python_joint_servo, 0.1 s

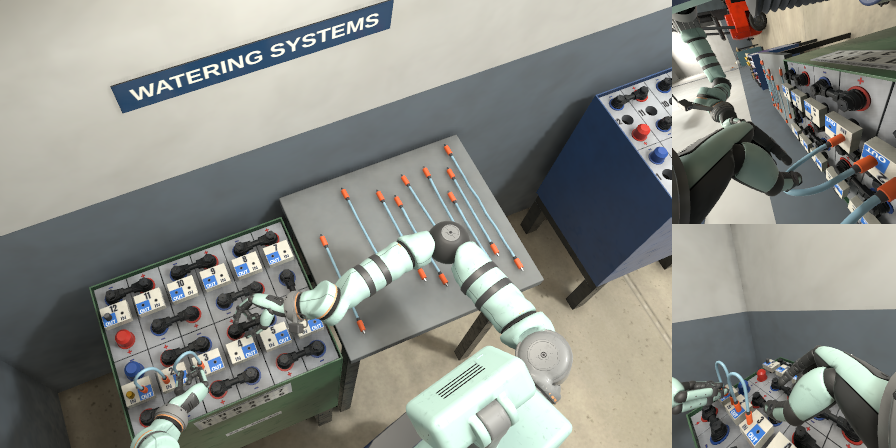R joints 91 30 -72 97 48 -50 134, 525 171 1050, 0 80 -61, 99 8 10, 14, tips 13 21 104, 12 58 105, 6 36 62. L joints 22 74 -8 103 134 -54 -105, 534 316 1001, 84 -20 -51, 24 97 0, 5, tips 13 -26 105, 13 -52 105, 6 -37 62. Torso joints 229. Base. Camera 95 301 2394, 33 -29 -90, -63 -78 2
right.servo_j([1.588, 0.523, -1.261, 1.691, 0.834, -0.871, 2.336])
right.gripper.move(0.014)
right.move_thumb(0.013, 0.021, 0.104)
right.move_index(0.012, 0.058, 0.105)
right.move_middle(0.006, 0.036, 0.062)
left.servo_j([0.389, 1.295, -0.139, 1.806, 2.341, -0.936, -1.828])
left.gripper.move(0.005)
left.move_thumb(0.013, -0.026, 0.105)
left.move_index(0.013, -0.052, 0.105)
left.move_middle(0.006, -0.037, 0.062)
torso.move(0.229)
base.move(0.000, 0.000, 0.000)

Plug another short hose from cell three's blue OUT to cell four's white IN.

right.servo_j([1.749, 0.617, -1.301, 1.711, 1.043, -0.863, 2.166])
right.move_index(0.013, 0.059, 0.105)
right.move_middle(0.005, 0.037, 0.061)
left.servo_j([0.544, 1.400, -0.229, 1.874, 2.326, -0.944, -1.598])
left.move_thumb(0.013, -0.027, 0.105)
left.move_index(0.013, -0.052, 0.106)
left.move_middle(0.006, -0.037, 0.061)
